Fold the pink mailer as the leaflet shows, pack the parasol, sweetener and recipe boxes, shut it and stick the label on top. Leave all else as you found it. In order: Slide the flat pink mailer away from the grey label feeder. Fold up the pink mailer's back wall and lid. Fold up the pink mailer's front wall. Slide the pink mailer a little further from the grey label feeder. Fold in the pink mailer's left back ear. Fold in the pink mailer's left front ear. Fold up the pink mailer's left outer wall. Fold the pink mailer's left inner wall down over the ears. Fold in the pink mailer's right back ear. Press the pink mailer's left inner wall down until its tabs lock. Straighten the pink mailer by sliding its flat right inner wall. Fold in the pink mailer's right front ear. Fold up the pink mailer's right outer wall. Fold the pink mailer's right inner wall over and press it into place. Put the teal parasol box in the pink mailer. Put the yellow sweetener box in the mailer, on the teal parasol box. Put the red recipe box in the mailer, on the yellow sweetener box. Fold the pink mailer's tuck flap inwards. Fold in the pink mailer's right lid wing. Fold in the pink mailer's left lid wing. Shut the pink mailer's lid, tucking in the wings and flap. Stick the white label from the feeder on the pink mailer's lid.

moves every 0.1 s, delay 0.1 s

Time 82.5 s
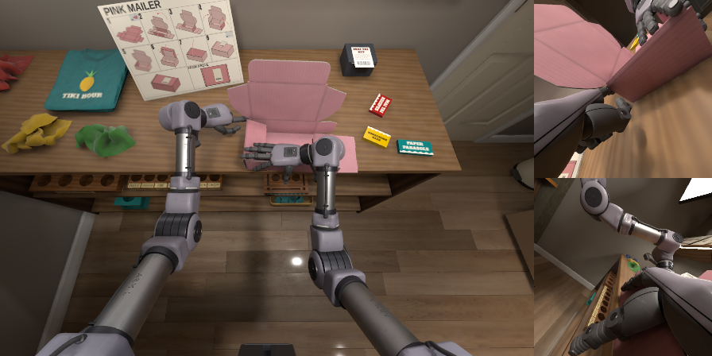C568 R500664321459591505409458503096t553486617i526602626m505662589r479653586l455625582e537642241 L461661363509594532408520467000t542416585i530357597m505460564r489463558l473464555e442629263 E500569

Rt499500500m500491512l500498503
Rm500491513
Li501496495
hold
Rl500501498
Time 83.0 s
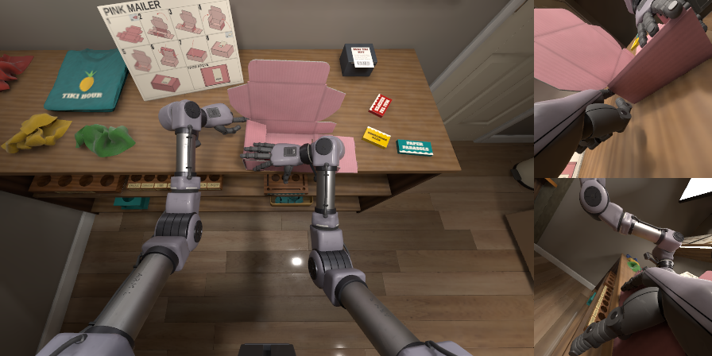C568 R500664321459591505409459504096t552486617i526602626m505663588r479653585l455624583e537642242 L461661363509594532408520467000t542416585i530357598m505460564r489463558l473464555e443629263 E500569

Rl499503496 L499502495i501496495
L484505498i501496495
L468507500i501496495
Rt501500500l500499502 L459501491i501496494
L460493481501502500500i500501500
